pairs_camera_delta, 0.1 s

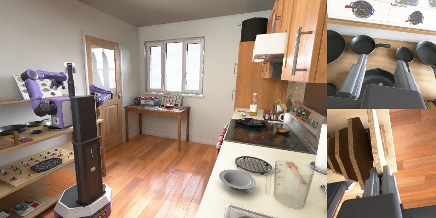R -915 -61 2314, -1 98 19, 43 -17 89, 7. L -1156 -229 1858, -73 44 52, 51 -16 84, 46. Base. Camera 574, 0 -98 -19

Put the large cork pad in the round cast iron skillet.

R: position x=+9 y=-49 z=-14 rotation rx=+1.3 ry=-0.5 rz=+2.5 grip=-7 | L: position x=-4 y=+28 z=-16 rotation rx=+1.0 ry=-4.4 rz=-5.3 | base forward=+0 left=+0 turn_left=+0.0
